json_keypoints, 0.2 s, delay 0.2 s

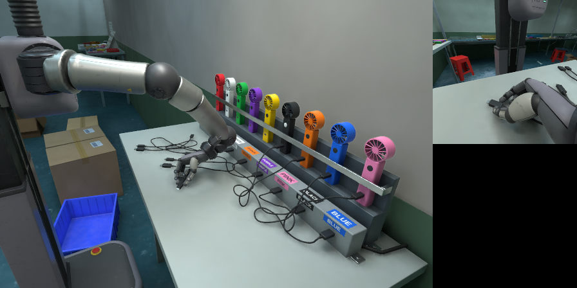R 357 -292 811, -54 -49 -68, -67 74 -1, 4, tips 14 28 105, 13 52 105, 5 36 63, -8 34 55. Base. Camera 107 -941 1269, 45 78 -43, 87 -49 1
{"arm": {"points": [422.0, -233.2, 892.4, 365.0, -301.3, 810.8, 349.1, -283.6, 810.7], "thumb": [13.5, 28.0, 104.6], "index": [13.0, 52.4, 105.3], "middle": [5.3, 36.3, 62.8], "ring": [-8.3, 33.9, 54.7]}, "base": [0.0, 0.0, 0.000]}

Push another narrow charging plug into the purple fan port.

{"arm": {"points": [421.2, -234.5, 891.1, 363.4, -301.3, 809.3, 349.9, -286.5, 809.2], "thumb": [13.7, 37.2, 102.0], "index": [14.1, 42.6, 102.9], "middle": [5.3, 36.3, 59.8], "ring": [-8.3, 33.9, 53.4]}, "base": [0.0, -0.2, 0.000]}
